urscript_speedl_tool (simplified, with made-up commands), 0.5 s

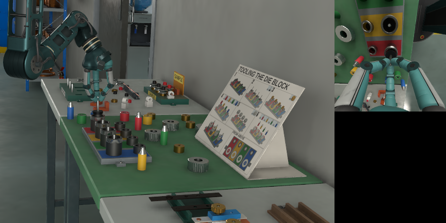R -201 368 1703, 5 100 4, -96 4 26, 2, tips 0 -9 152, 8 5 152, -7 4 152. Base. Camera 1296, 1 23 97, 100 -6 0

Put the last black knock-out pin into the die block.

speedl(in_tool([0.001, 0.001, 0.026, 0.00, 0.00, 0.00]), a=5)
rq_move(250)
set_thumb([0.000, 0.000, 0.000])
set_index([0.000, 0.000, 0.000])
set_middle([0.000, 0.000, 0.000])
set_base([0.000, 0.000, 0.000])
